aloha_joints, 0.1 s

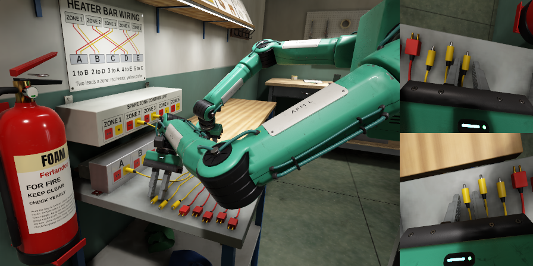R joints 89 21 -127 80 -99 80 -26, 632 -243 19, -1 -50 -87, -100 2 0, 23. L joints 53 24 -66 79 35 -111 135, 635 232 20, 0 50 -87, 100 0 0, 23. Torso joints 676. Base. Camera 272 812 424, 35 -89 -30, -93 -38 3
[0.921, 0.415, -1.153, 1.386, 0.607, -1.943, 2.350, 0.21, 1.562, 0.366, -2.214, 1.395, -1.727, 1.395, -0.447, 0.21, 0.676, 0.000, 0.000, 0.000]

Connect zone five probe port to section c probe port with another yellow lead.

[0.915, 0.414, -1.155, 1.381, 0.602, -1.934, 2.351, 0.21, 1.559, 0.364, -2.223, 1.389, -1.727, 1.384, -0.447, 0.21, 0.676, 0.000, 0.000, 0.000]
